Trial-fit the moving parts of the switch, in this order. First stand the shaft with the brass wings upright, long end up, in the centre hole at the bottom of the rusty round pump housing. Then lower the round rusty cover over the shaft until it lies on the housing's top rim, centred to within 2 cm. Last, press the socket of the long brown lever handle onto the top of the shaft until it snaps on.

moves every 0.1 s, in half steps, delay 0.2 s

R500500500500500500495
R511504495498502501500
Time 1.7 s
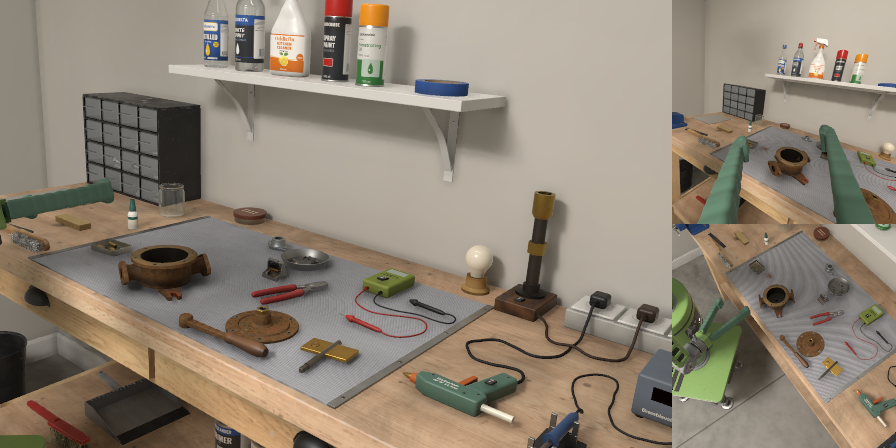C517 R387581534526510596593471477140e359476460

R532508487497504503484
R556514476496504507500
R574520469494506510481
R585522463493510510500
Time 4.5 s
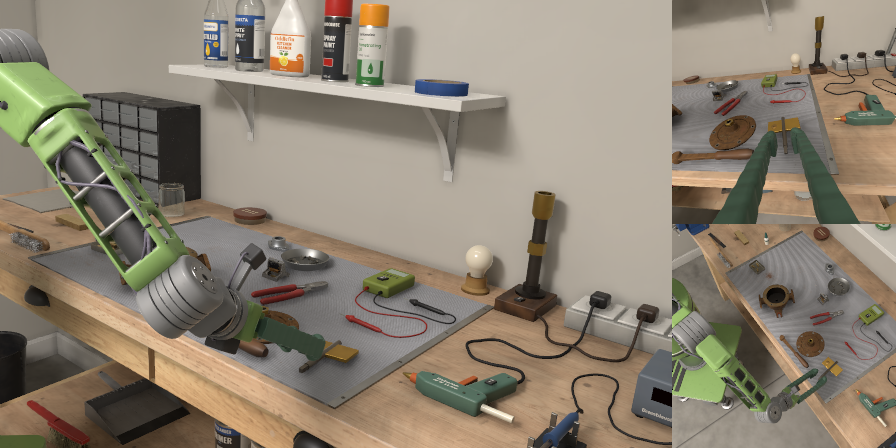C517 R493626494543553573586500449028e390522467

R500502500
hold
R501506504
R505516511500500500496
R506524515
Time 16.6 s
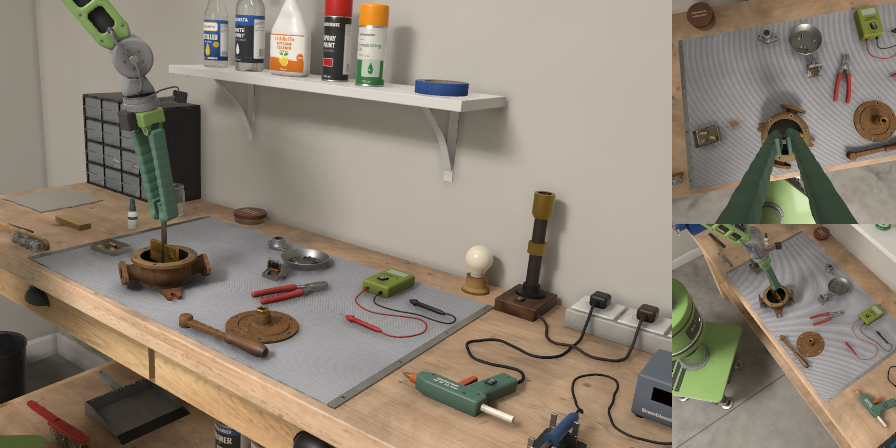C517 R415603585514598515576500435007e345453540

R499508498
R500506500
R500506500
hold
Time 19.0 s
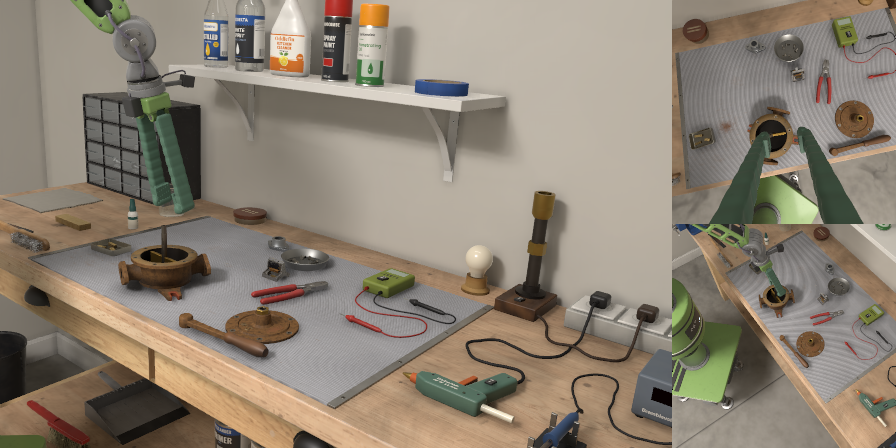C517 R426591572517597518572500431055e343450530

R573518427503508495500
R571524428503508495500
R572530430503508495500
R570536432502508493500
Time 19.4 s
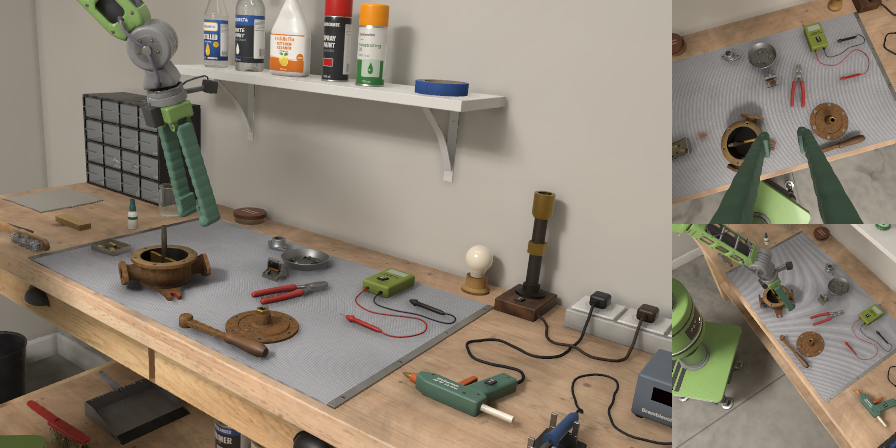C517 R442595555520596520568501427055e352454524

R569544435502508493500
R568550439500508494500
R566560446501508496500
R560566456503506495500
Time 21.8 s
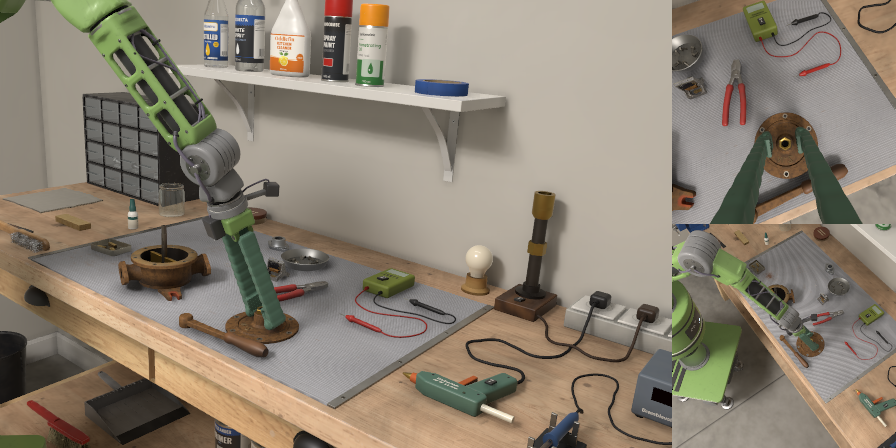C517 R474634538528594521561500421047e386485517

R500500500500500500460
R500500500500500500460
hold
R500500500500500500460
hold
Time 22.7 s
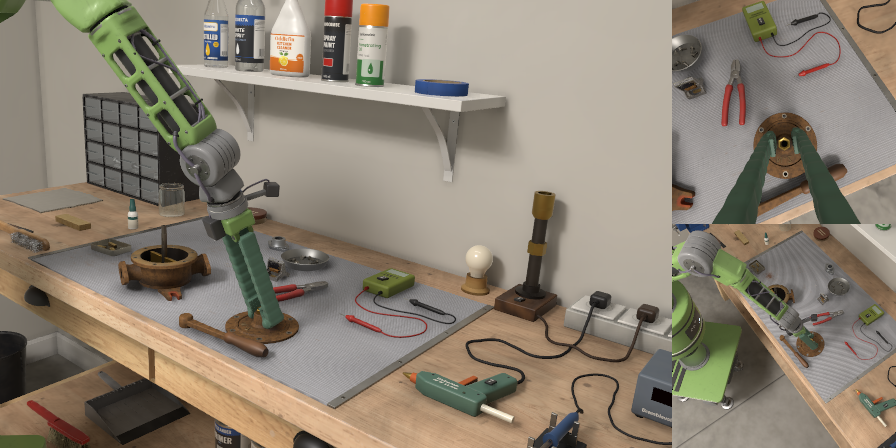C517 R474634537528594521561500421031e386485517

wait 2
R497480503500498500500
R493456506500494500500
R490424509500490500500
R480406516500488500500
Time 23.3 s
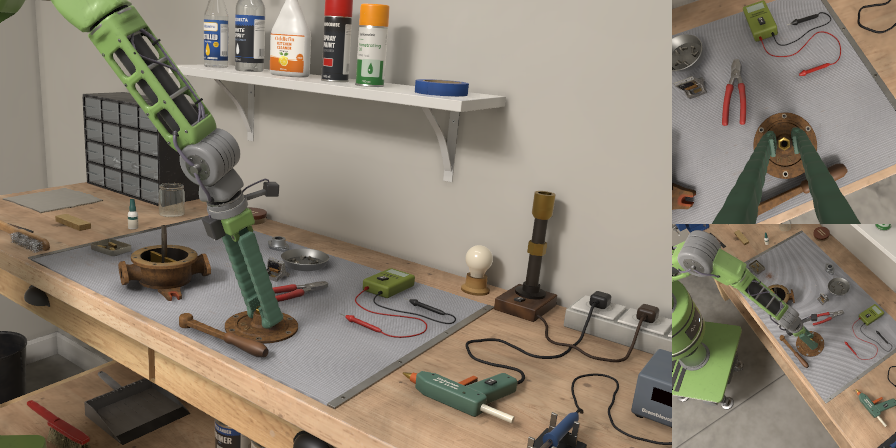C517 R473632538527594522562500421030e384483517

R466406528500484500500
R455416538500480500500
R447428542500476500500
R443438547500476500500
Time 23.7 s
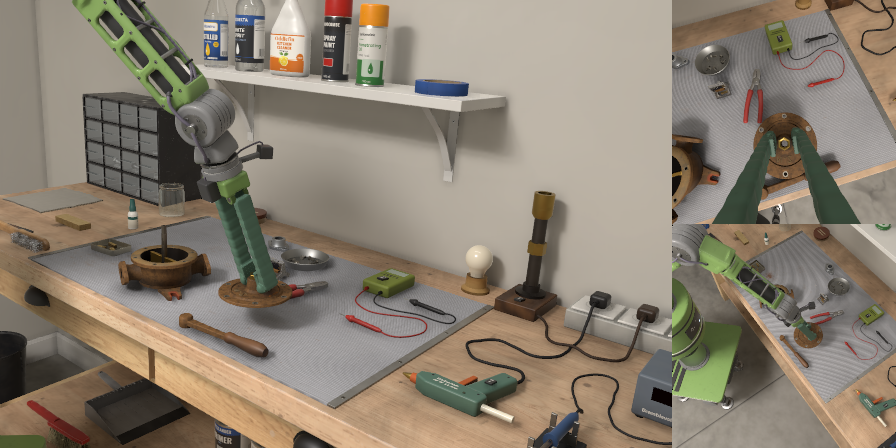C517 R467613543525594524570500429030e373470519

R436446553501474502500
R431454557501474502500
R429462558501474502500
R429468558501474502500
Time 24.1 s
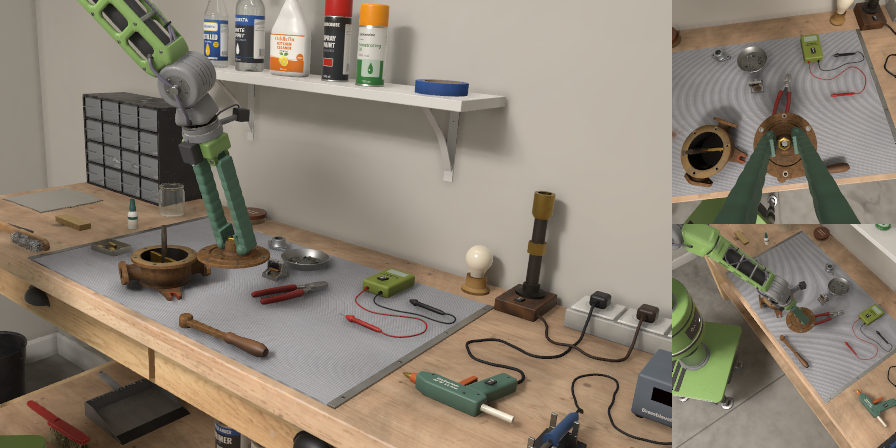C517 R452600556519594529584499445030e363461522

R428476560501474502500
R426480561502474499500
R426486561502474499500
R426490561501474502500
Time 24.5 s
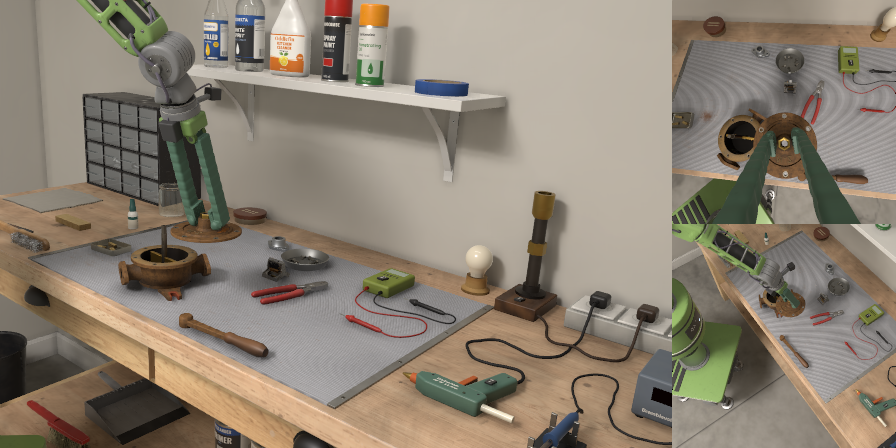C517 R438596567514594531592499461030e353455526

R431498557501476502500
R439504550501480502500
R451508539501484502500
R463512529501486502500
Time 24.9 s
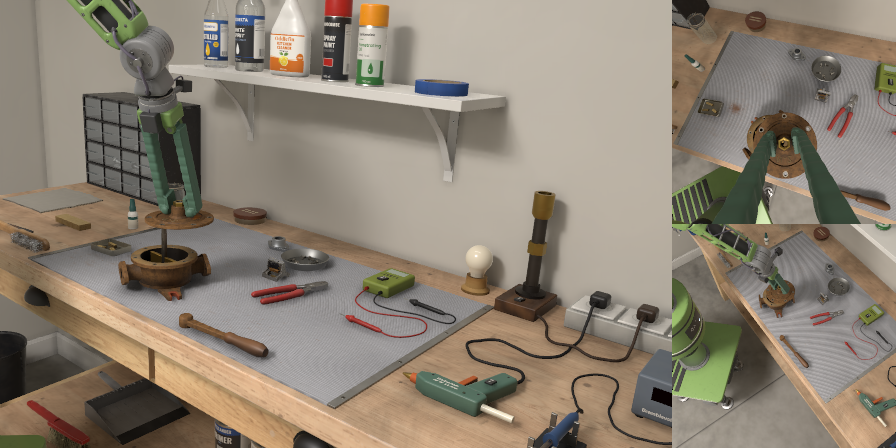C517 R422596580508594534598499478030e348452531

R478512517
R490508507
R496502501500498500500
hold
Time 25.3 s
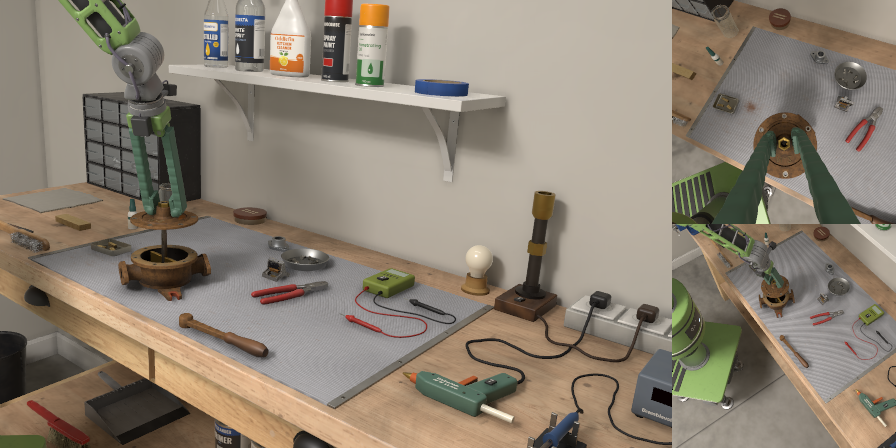C517 R415599586505594534599500486030e348453533

hold
hold
hold
R501500498
R503504497
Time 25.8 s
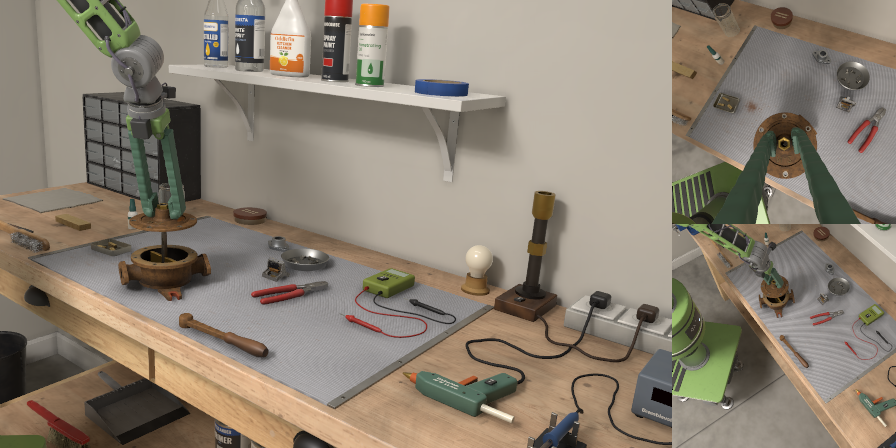C517 R415599586504594534599500487030e348453533

R501504498
R499502498
R498502499
R499504498
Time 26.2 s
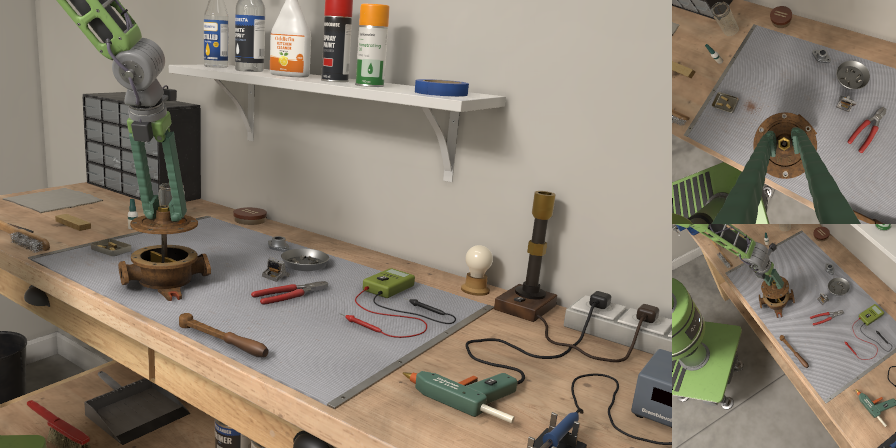C517 R415601586504594534599500487030e349454533

R500496500
hold
R500496500
hold
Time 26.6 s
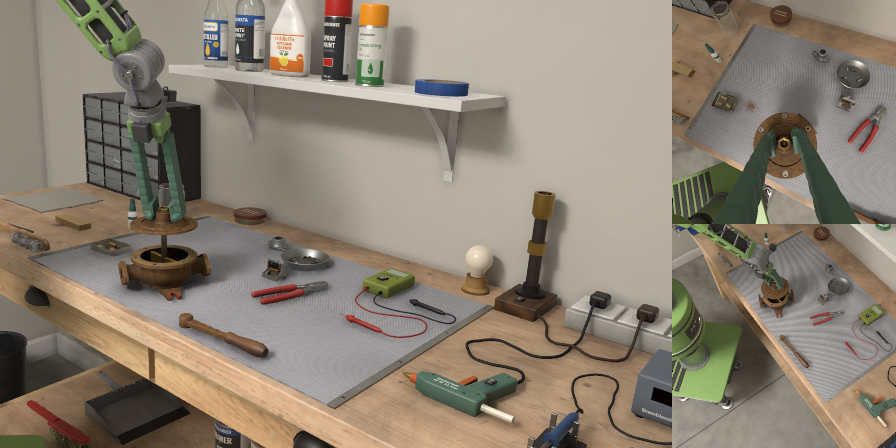C517 R416601586504594534599500487030e349454533

hold
hold
R499490498
R499486498
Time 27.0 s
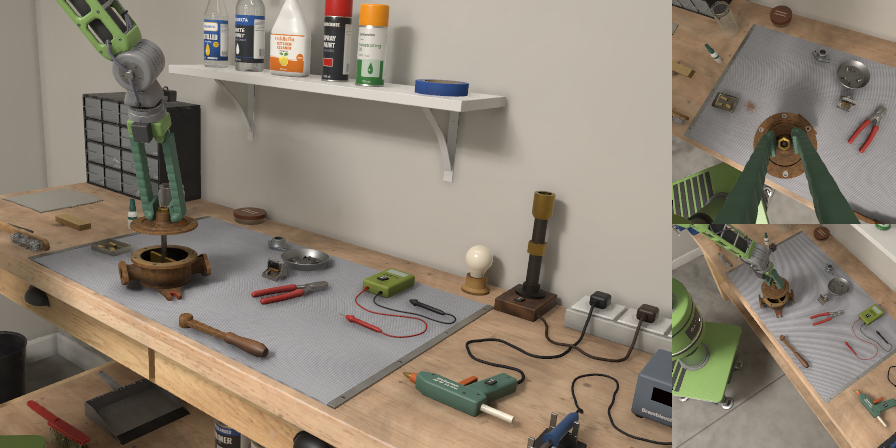C517 R415601586504594534599500487030e349454533

R498488499
R498494501
hold
hold
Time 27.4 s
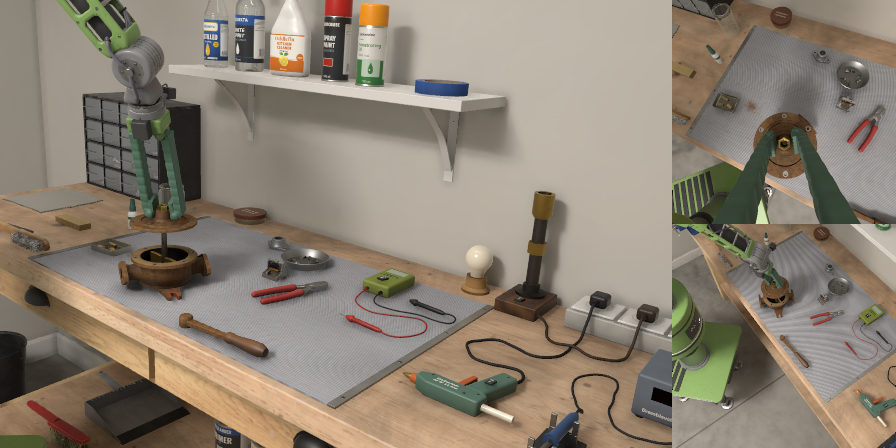C517 R415600586504594534599500487030e349453533

hold
hold
R499500498
R499504498
R499506498
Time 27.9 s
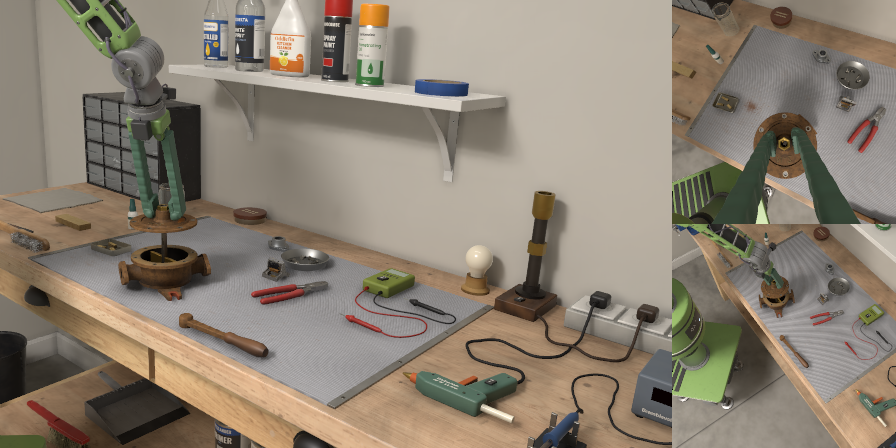C517 R415600586504594534599500487030e349453533

R498504501
R498504501
R499506498
R499506498
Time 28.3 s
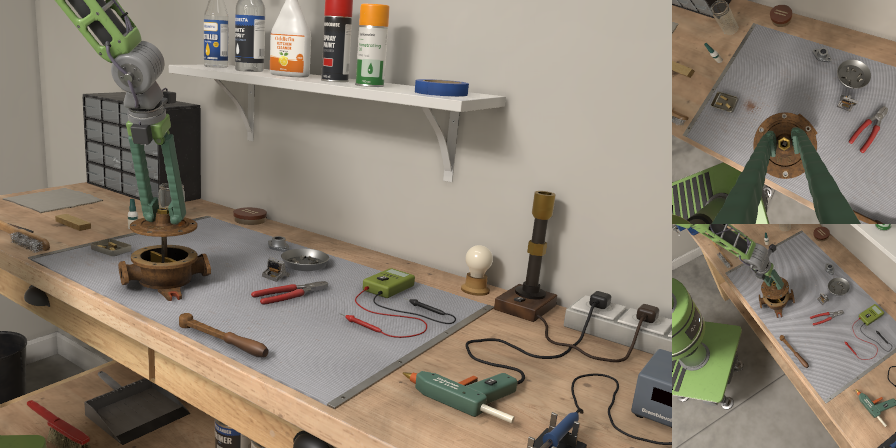C517 R415602586504594534599500487030e350454534

R499506498
R499504498
R500504500
R500504500
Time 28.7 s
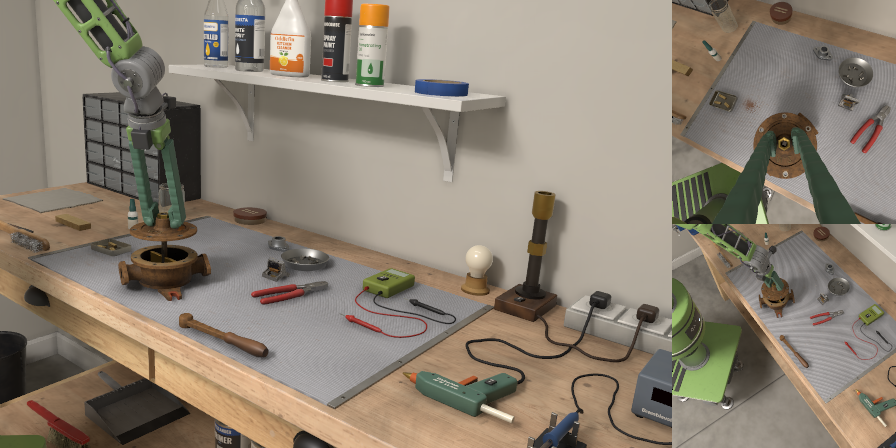C517 R415605586504594534599500487030e352455534

R498504499
R498502499
hold
hold
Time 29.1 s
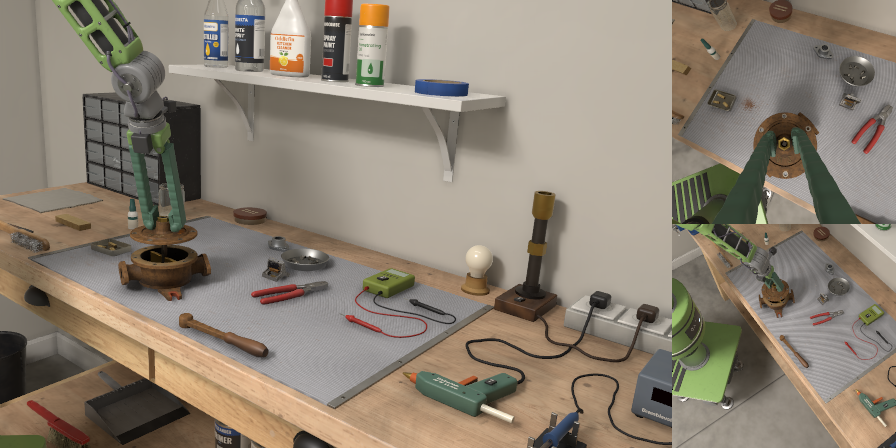C517 R415607586505594534599500487030e353456535

R499510498
R499524498
R500534500
R499534498
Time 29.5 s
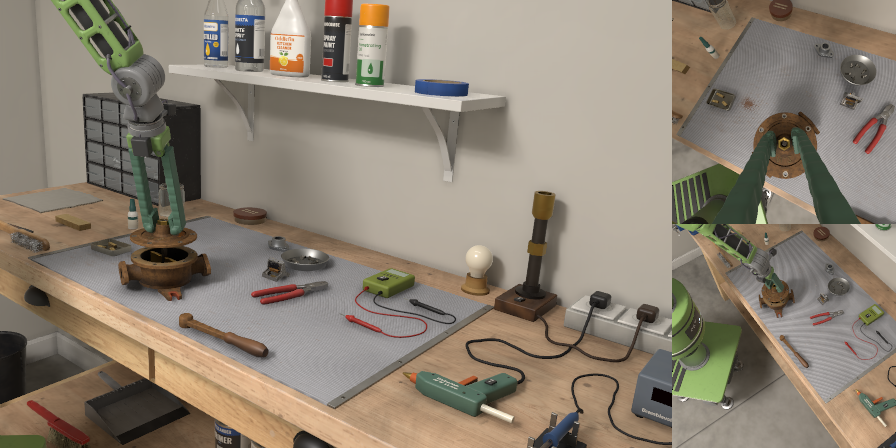C517 R415611586505594534599500487030e355457535

R498526499
R499514498
R499506498
R500506500500500500517
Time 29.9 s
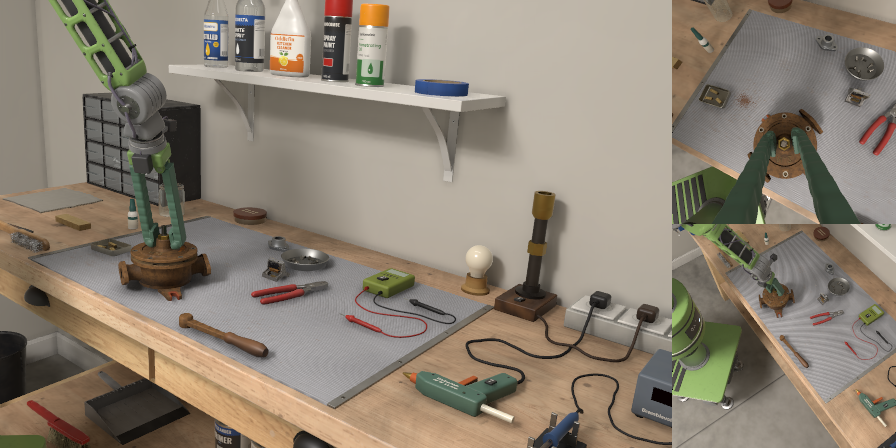C517 R415617586504594534599500487030e359461537

R500504500
hold
hold
hold
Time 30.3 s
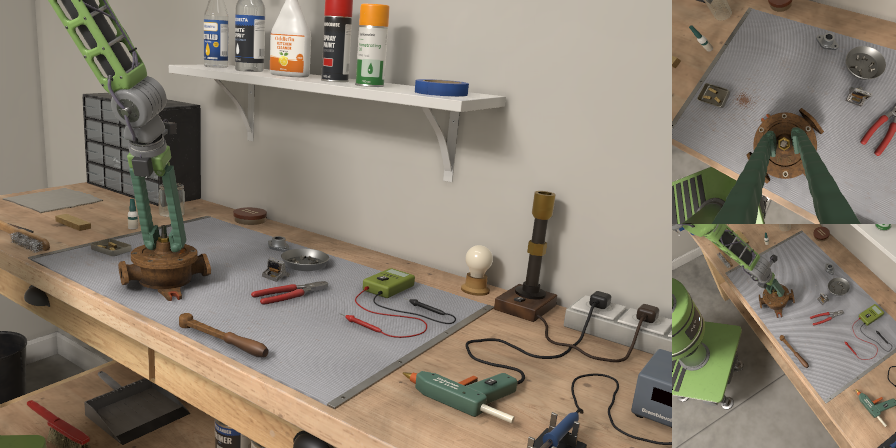C517 R415617586504594534599500487035e359461537

hold
R499498498
R500480494
R502456485499496496500
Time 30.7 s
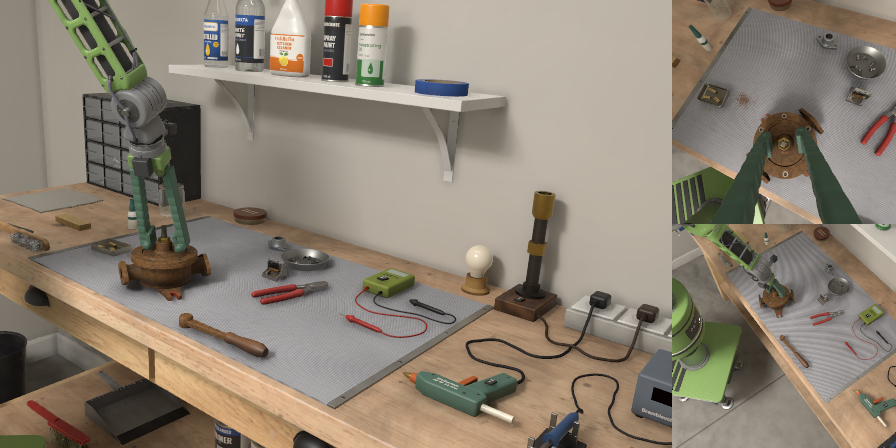C517 R415618586504594534599500487048e359461537

R508440469493488491500
R518436455488480487489
R527450449483476484500
R528470446481474485500
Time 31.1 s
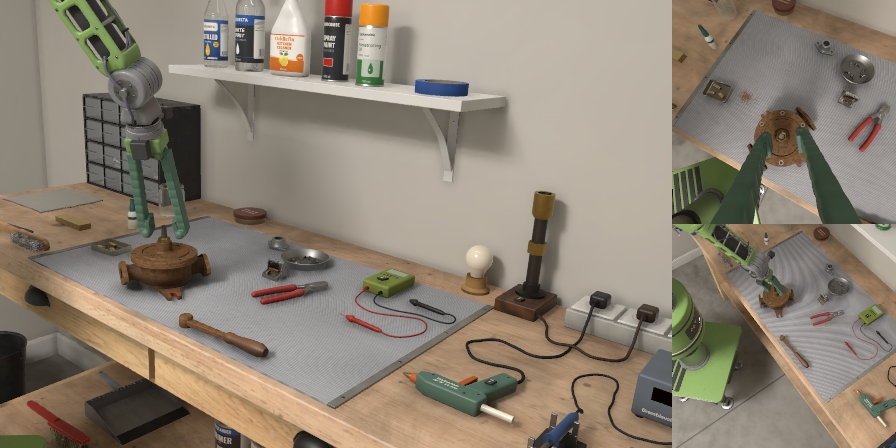C517 R417606579508595531600493496048e351454532

R529484448479474485500
R531492448479474485500
R530498446479474485500
R530500446477474486500
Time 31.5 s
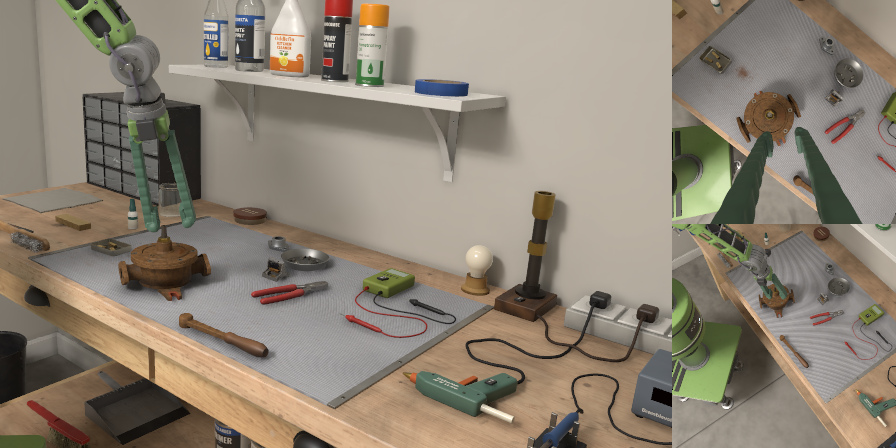C517 R425601566515597518596481521037e348452530

R530504446476474488500
R532506445476474490500
R534508443477472492500
R534508443476472494500
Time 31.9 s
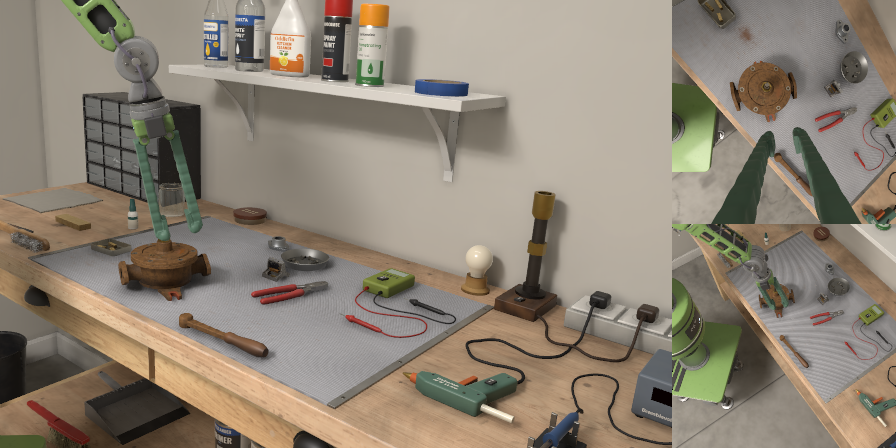C517 R431602555520598507589479541037e349453529

R534512443476472494500
R535516440476472496500
R536522438477472498500
R538530437477474498500
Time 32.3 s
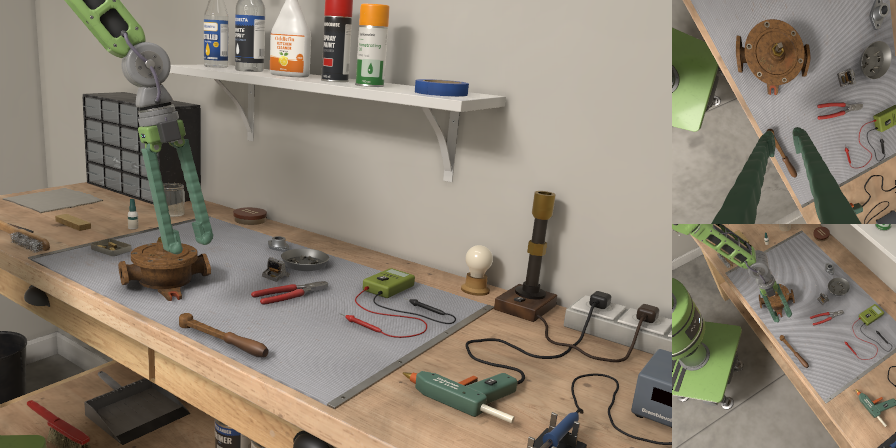C517 R438604542523597495576485563037e354455528

R541544439477474500500
R542558442480476502500
R536560457488484501500
R523554471494490500500
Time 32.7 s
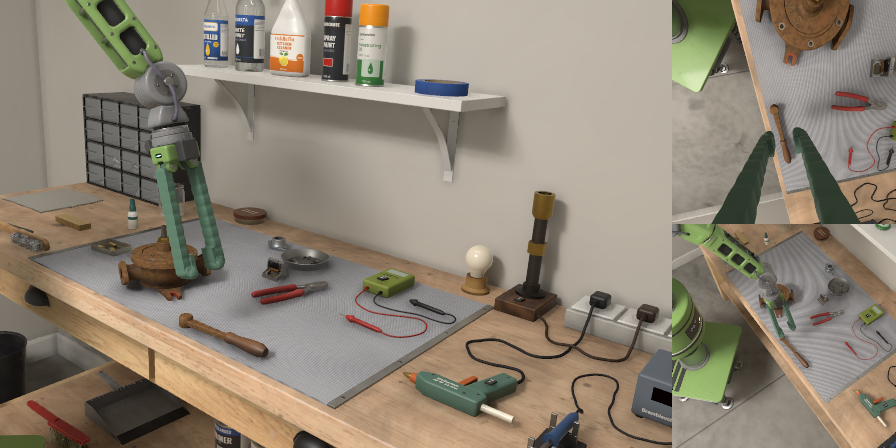C517 R448614528524596484562497578037e364463528

R512538484
R507524494498500499500
R504512499
hold
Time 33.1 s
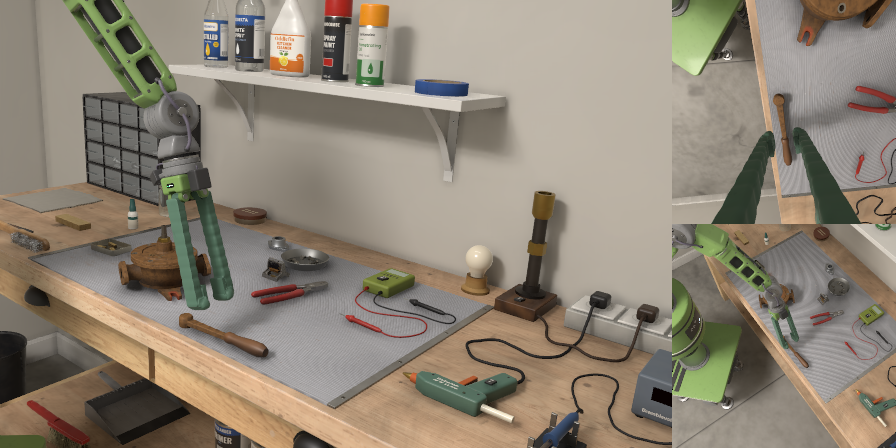C517 R451623524524595483559500581037e371469527

hold
R503514497499500498497
R507530494500500500494
R509540493500500500500
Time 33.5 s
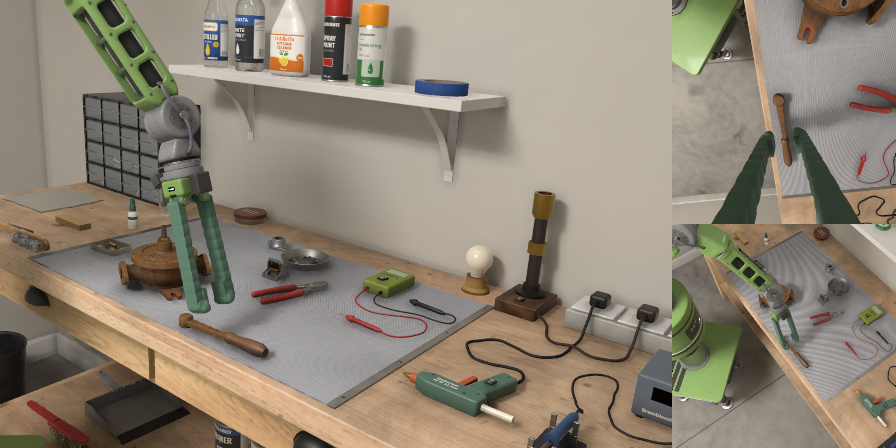C517 R452625524525595482559500581037e372470528

R509542493
R509538493
R509528493
R505518495
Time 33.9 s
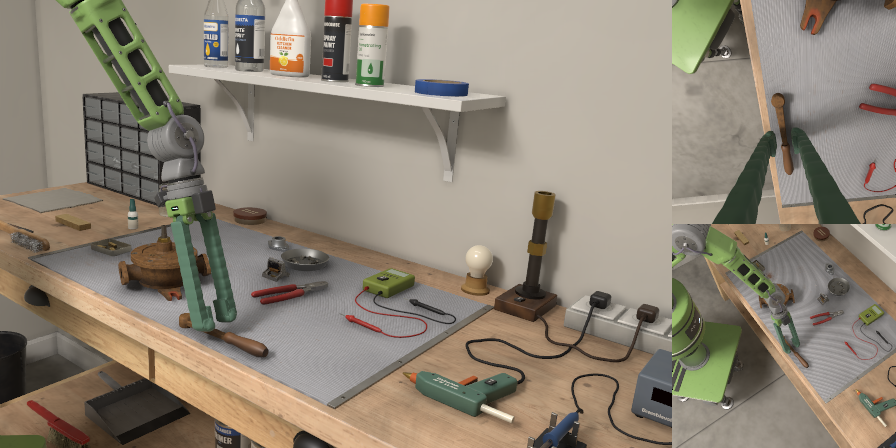C517 R453634522525595482559500581031e378476528

R502510499
R500506500500500500497
hold
hold
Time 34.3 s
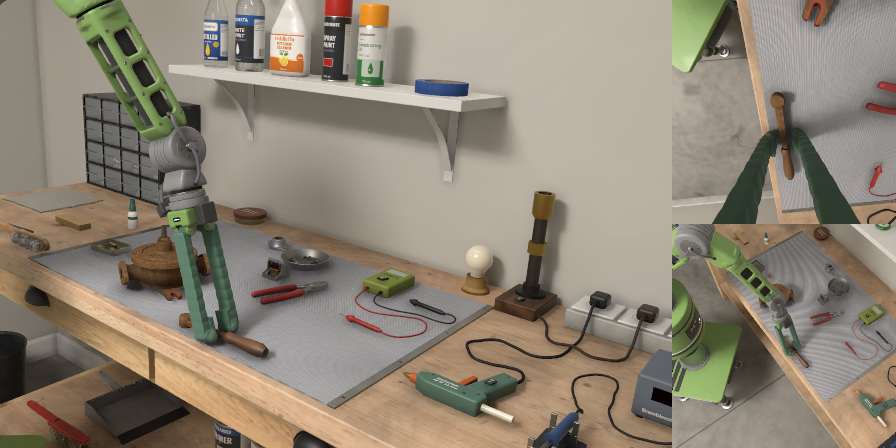C517 R454636522525595482559500581031e380478527

hold
R500500500500500500472
hold
hold
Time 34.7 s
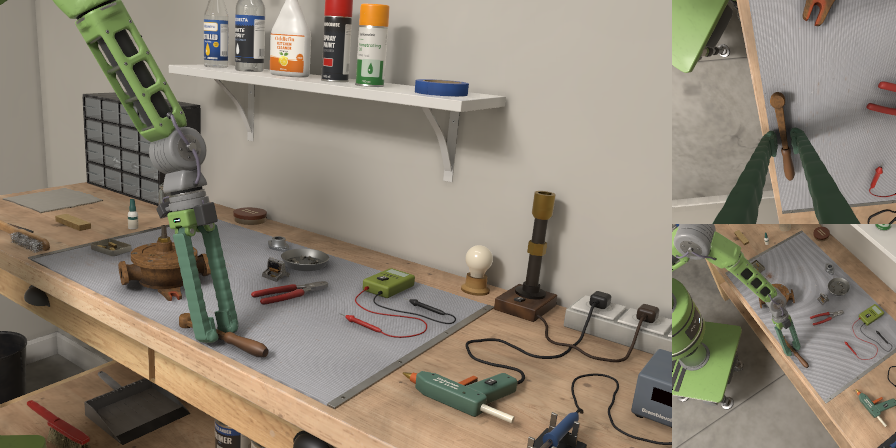C517 R454636522525595482559500581020e380478527

hold
hold
hold
hold
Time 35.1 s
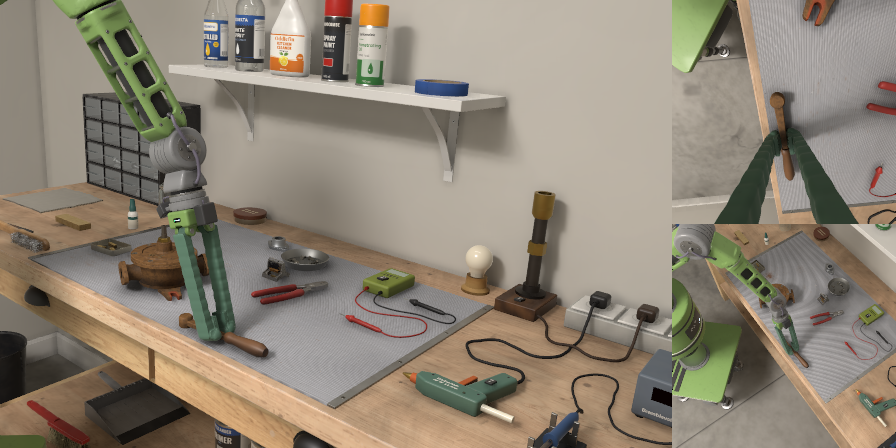C517 R454636522525595482559500581011e380478527

hold
hold
R501478502
R499454504
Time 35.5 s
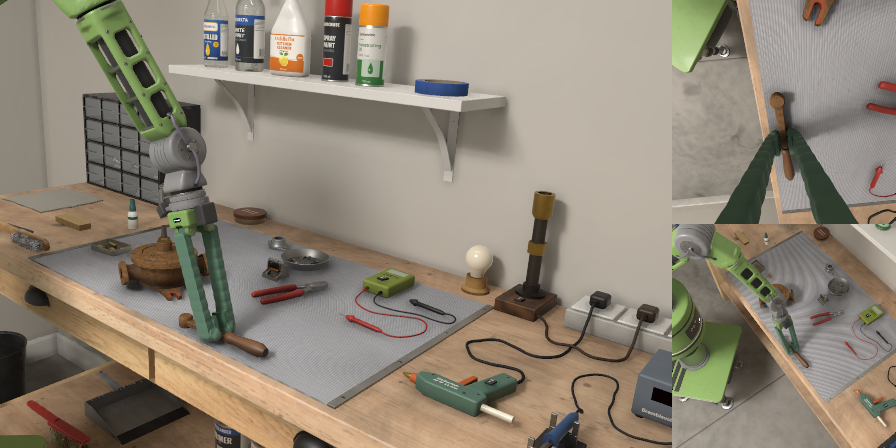C517 R454636522524595482559500581011e380478527

R493428512
R490410522500502500500
R485408533
R478416546501504502500
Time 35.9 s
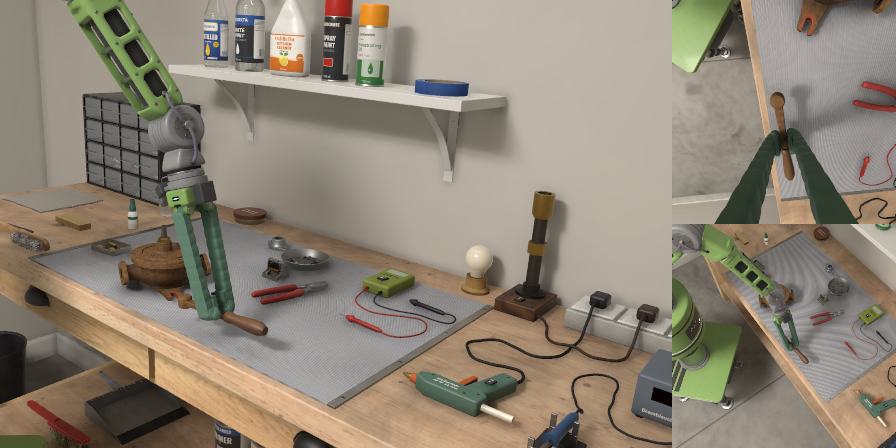C517 R453622525525595482559500581011e371469528

R471426558
R467436568500504500500
R463448575500504500500
R461460582501504502500
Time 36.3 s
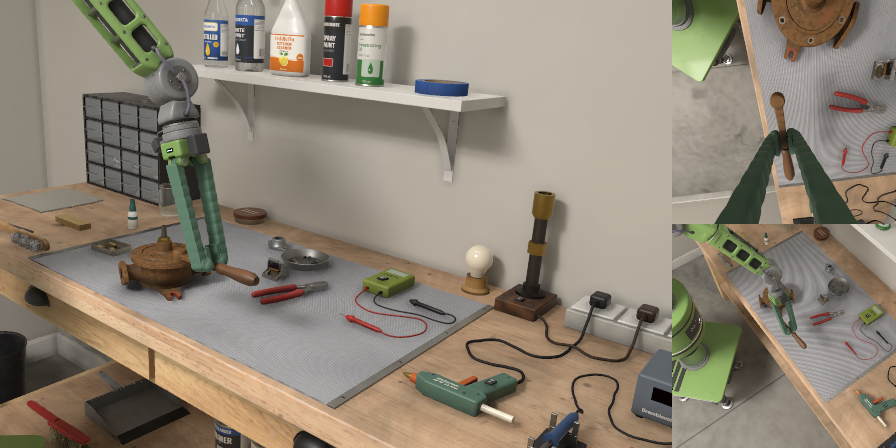C517 R447605537525595482561499579011e359460532

R460472586501504502500
R460480586501504502500
R461492582501504502500
R465502574501504502500
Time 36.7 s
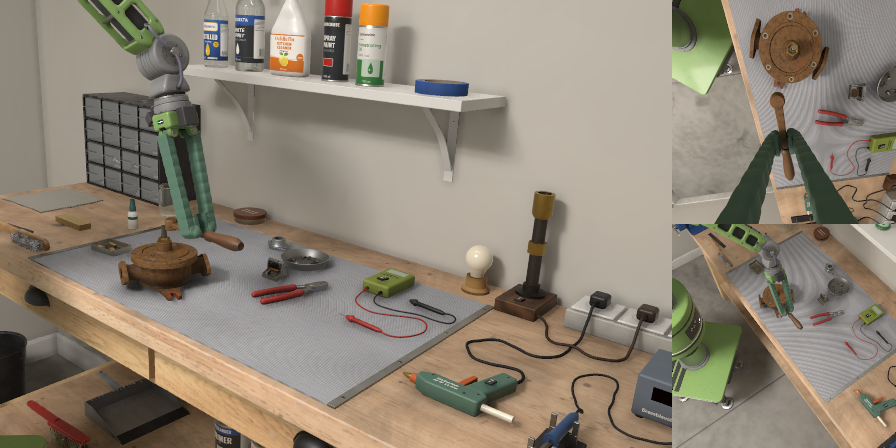C517 R438598556524595480564500577011e352457540

R473512560
R479518543502502499500
R488518524
R494514510
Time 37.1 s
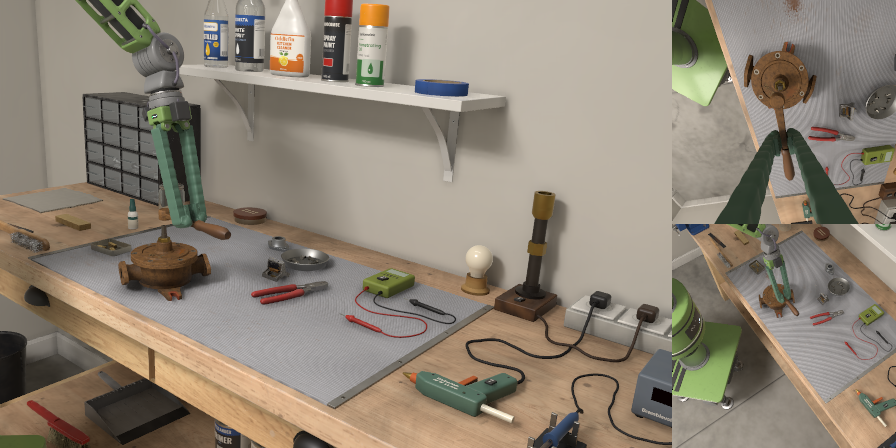C517 R431600569523595480566501576011e351459547

R497508503
hold
hold
hold
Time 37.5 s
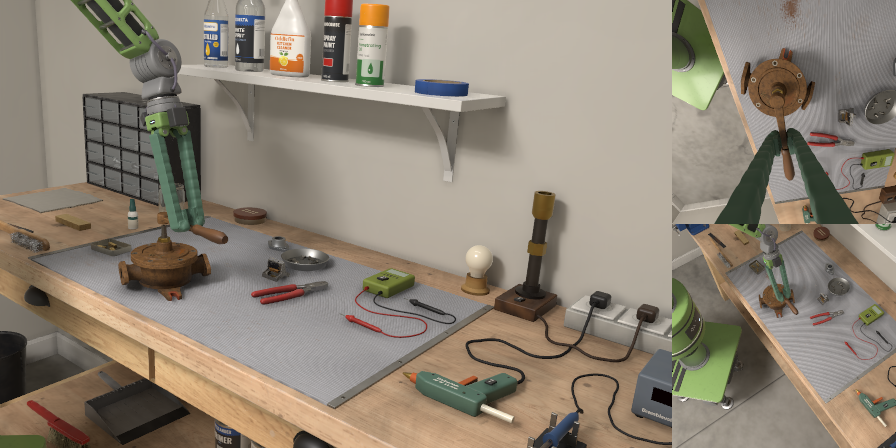C517 R431602571523595480566500575011e351459548

R500504500
R500508500
R500508500
R500506500
R500506500
